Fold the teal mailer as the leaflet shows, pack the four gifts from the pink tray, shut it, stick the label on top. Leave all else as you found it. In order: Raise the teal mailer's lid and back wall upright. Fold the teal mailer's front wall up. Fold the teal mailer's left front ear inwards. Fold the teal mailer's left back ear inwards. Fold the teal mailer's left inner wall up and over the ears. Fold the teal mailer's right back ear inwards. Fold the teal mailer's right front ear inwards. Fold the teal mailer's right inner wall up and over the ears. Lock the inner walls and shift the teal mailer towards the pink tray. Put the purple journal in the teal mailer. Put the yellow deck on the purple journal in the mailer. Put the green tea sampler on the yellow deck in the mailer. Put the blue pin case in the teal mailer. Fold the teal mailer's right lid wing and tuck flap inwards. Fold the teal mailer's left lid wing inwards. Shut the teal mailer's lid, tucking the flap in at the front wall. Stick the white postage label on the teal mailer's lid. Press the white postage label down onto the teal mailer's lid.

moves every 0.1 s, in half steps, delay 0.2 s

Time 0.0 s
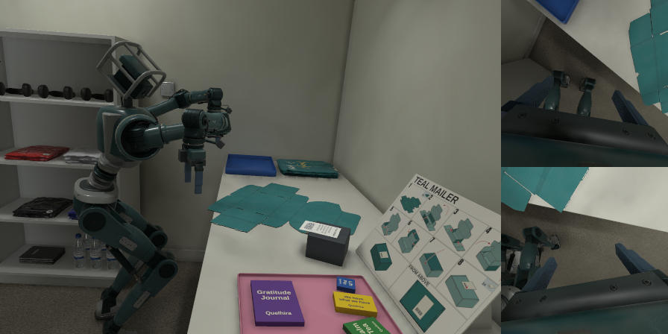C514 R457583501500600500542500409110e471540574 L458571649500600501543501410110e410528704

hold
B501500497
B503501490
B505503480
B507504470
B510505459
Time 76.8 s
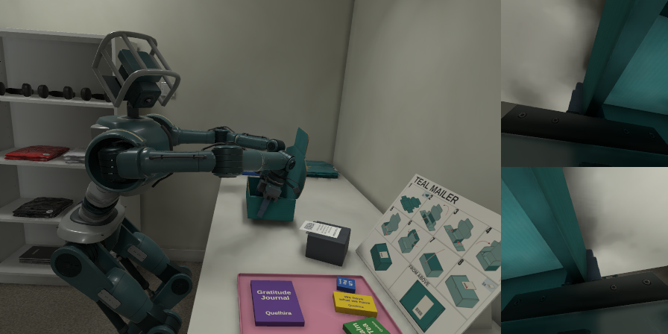C514 R515613524467595499507501400009e490551464 L513614584470596499505500400009e467563626

B507471523
B507474521
B507476520
B506477519
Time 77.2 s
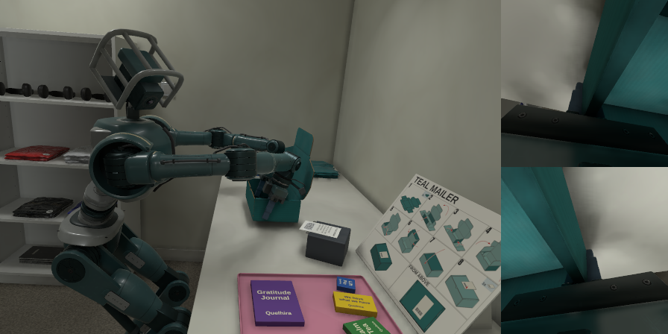C514 R520613520468595496514501401009e499551459 L513614580471596496513500401009e464563619

B505480517
B504482514
B504485512
B503487511
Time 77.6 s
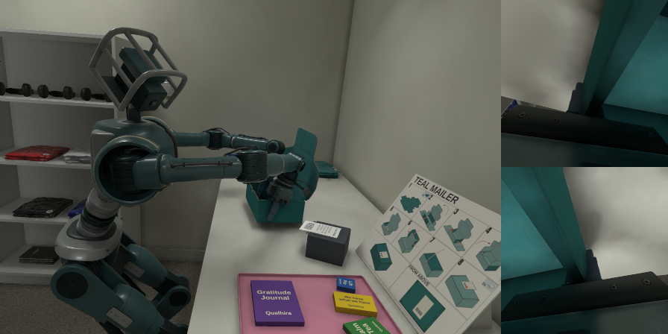C514 R523613518468595494519501402009e505551456 L513614577471596495518500402009e463563614

B503490509
B502492506
B501495503
hold
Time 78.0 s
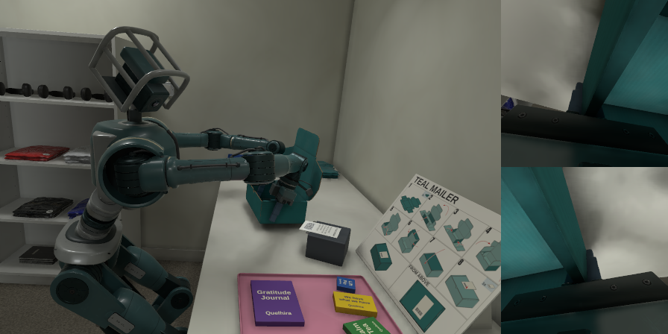C514 R525613517468595493522501403009e508551454 L513614575471596494521500402009e462563611

hold
hold
hold
R480504520500496500500 L477504517500496500500
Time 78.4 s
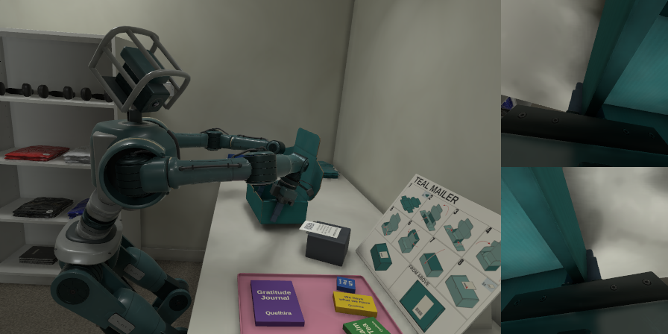C514 R525613516468595493523501403009e508551454 L513614575471596494521500402009e462563611

R463508537500492500500 L456510532500492500500
R467516532499492499500 L464518527499494499500
R486522514 L487522510
R497524503 L499524499
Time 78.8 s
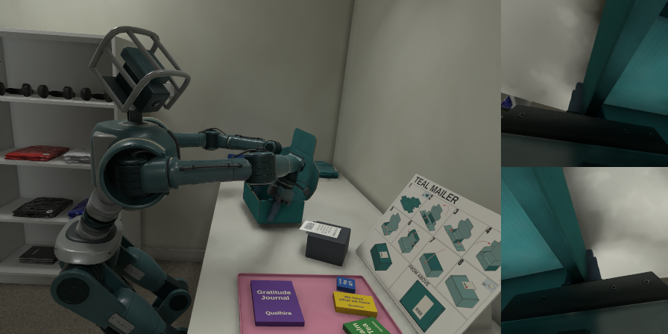C514 R521614521468594492525500403009e508552457 L508616579472596493524500403009e455565617

R499522501500498500510 L500522497500498500510
R497522500499498501503 L497522500500498503503
R497530494499498504500 L492530500499498510500
R496538490497498508500 L486538503497498514500
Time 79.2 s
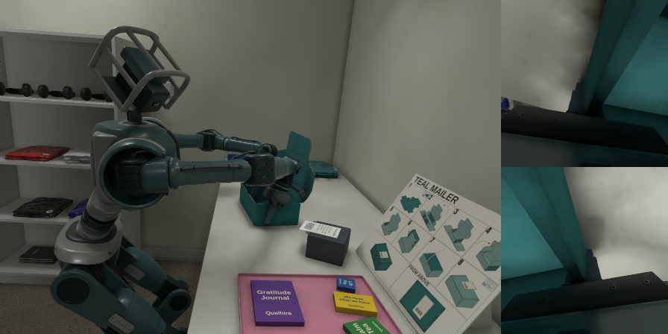C514 R520618522469595492526501403014e508553458 L507620579473596493525500403017e455566617

R493546487 L483546503496498516500
R492546489494500511500 L482546504497500517500
hold
L482546504497498517500
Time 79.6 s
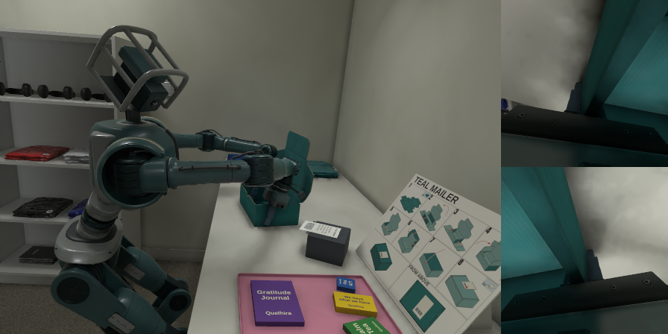C514 R520619522472596494526502403012e508554457 L507620579472596492525499403013e455567616

hold
R487542487
hold
R487542487
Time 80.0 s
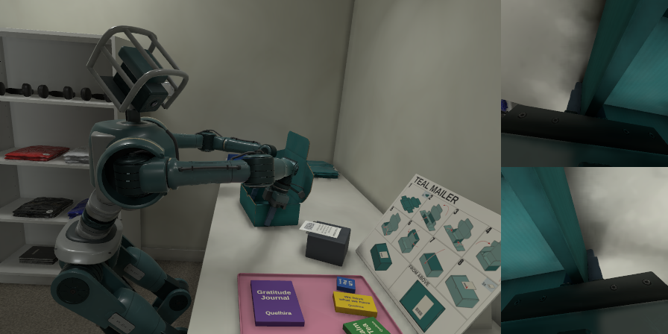C514 R521619522473596494526501403012e508554457 L507620579473596493525500403012e455567617

hold
R487540487493500518522 L480542503497498520522
R490524487 L482526504
R494506489 L483508506
R499488490 L486490508
R504470493497502511500 L491472508497498508500
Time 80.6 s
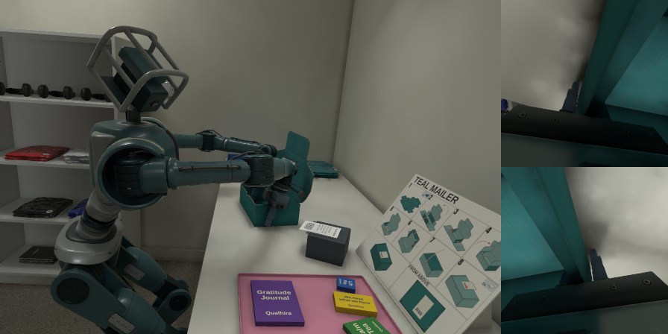C514 R520619521471596493527501404031e508554457 L507620580471595493525500403031e455567616

R511444497503502494500 L504444507500498492500e493466510
R516422502506500477500 L513418504504498476500
R516420502509498469500e492428472 L514416509507498468500
R514430497509502469540e490434465 L513426516509500466500
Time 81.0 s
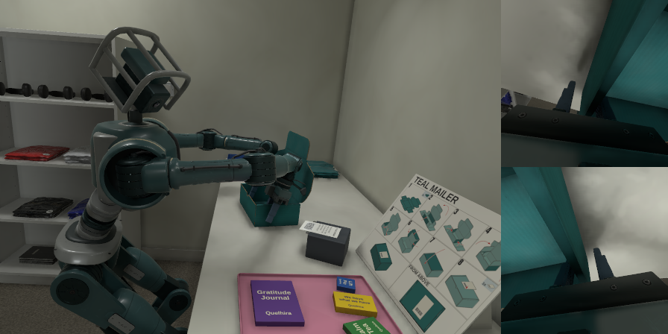C514 R522610520473596493526500404034e508547455 L506611581473596493526500403034e453561619

R504450484504514476540 L503440525510512473500
R493472473501526487540 L493452538511526483500
R486490466500534494540 L487462549511532489500
R483498460500536494540 L486468551511532489500
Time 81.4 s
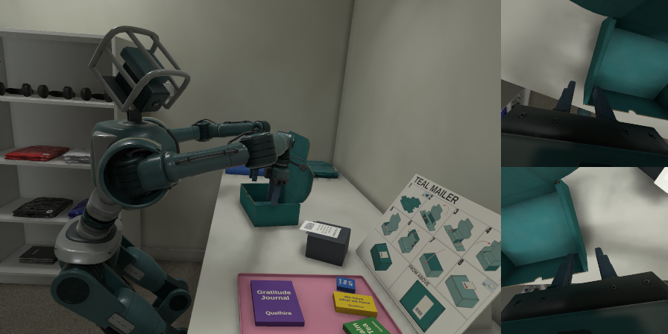C514 R523596519493600498520500402049e506536447 L508596585495600501520502402034e446555623

R482500456499536496540 L487470549510532487500
R483500455499536496538 L488468548511534489530
R485502450499534496500 L495466544511534489500
R489504443500534494500 L500466540511534489500
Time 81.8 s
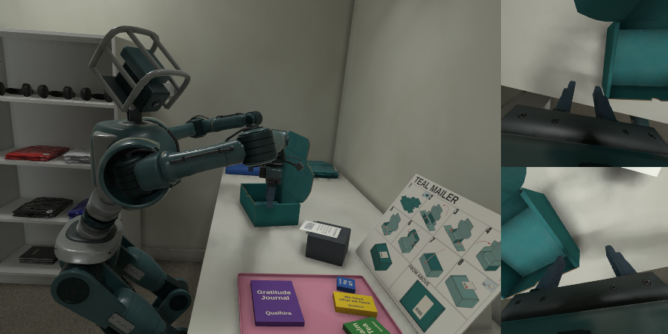C514 R520595510496600500493500400085e505533436 L505588596505599509496509400034e438553628

R492506438499536496500 L504464533511534492500
R493506431499536499500e478492438 L508462531513534493500
R498506424499536499500 L514460526511534494500
R501508418499536499500 L518458521511534494500
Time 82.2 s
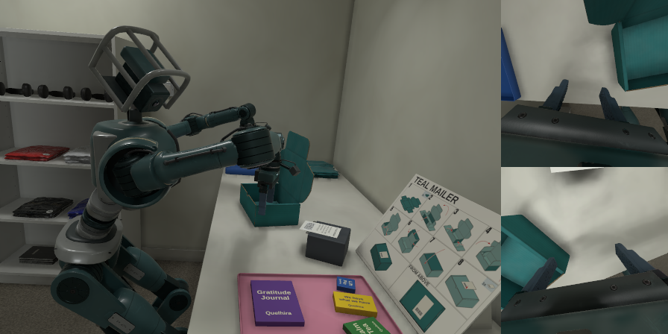C514 R518596497500600500467500405110e501532423 L505580604515598515472519406064e434551629

R503510410500536500500 L523456517513534493500
R506512407500536500500 L523458514513534493500
R509512401499536501500 L523456514511536492500e500482497
R509514398499536501500 L521458513510534493500e500482497
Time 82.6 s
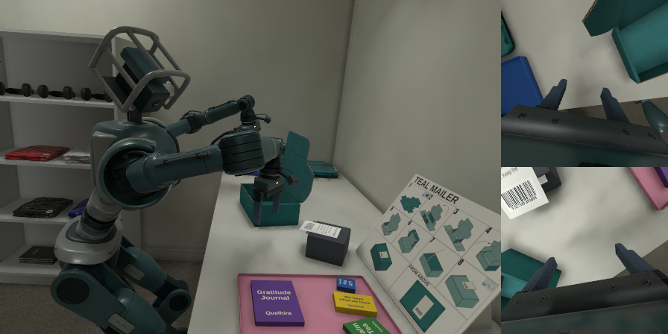C514 R518598479500600501443501418110e494534406 L509571609524595518450528418064e434548629

R509514398500536500500 L521458513511534494500e500484497
R509512398499534499500 L521458513511534494500
R509512398497534500500 L520458511513534493500
R511512400499536501500e444526449 L520458511511534492500
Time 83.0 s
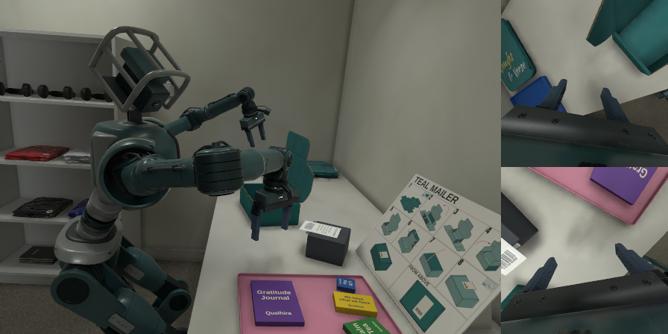C514 R520601457500600501423501436110e482541390 L514562612533593519433537436064e434544628

R512514398499536501500 L520456511510534493500
R511514397500536500500 L518456513511534494500
R509518401499536499500 L518458510513534493500
R509524410497536500500 L517462509511532492500
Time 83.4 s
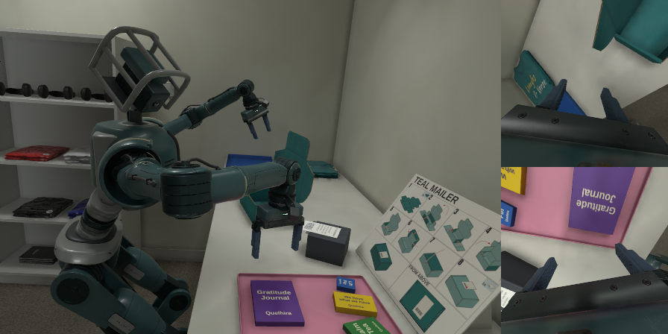C514 R523603435500600501409500458110e470548379 L518552614542589516421545458064e435542627

R508534419499536501500 L510476507507520496500
R506538432499532501500 L503492503
R503526460499522499500 L500498500500502500500
R501510487
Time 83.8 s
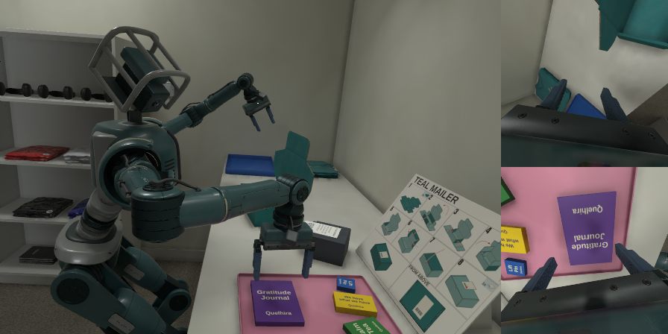C514 R525609416500600501401500484110e462554374 L521546616548587514417550477064e435541627

R500500500
L500502500
hold
hold
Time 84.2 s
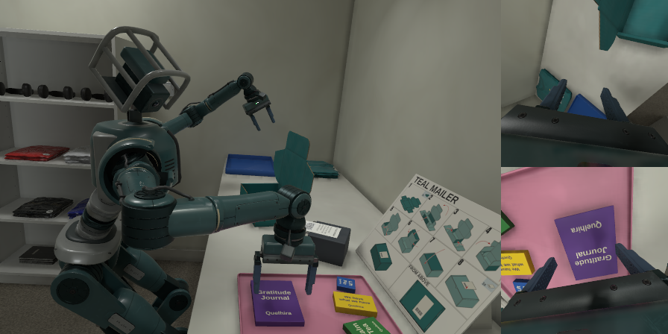C514 R525612413500600500400500491110e461555374 L521545616548587513417550477064e435541627

R501498501
R501498501
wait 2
R489508506
R477514511500502500500
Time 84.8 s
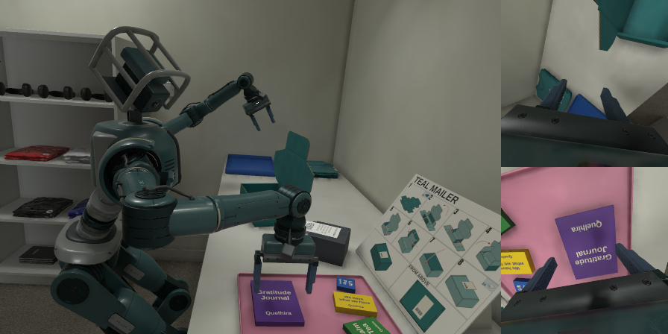C514 R525611413500600500400500491110e461555374 L520546616548587513417550477064e435541627

R482510507
hold
hold
hold
